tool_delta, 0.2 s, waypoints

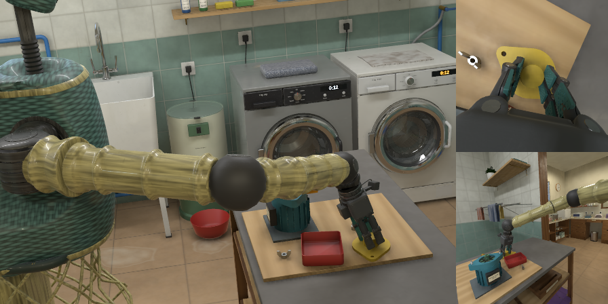R 309 888 1576, 33 94 8, 23 0 -97, 40. Camera 934, -3 36 93, 100 9 0

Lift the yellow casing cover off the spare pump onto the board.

R499499501500500500523
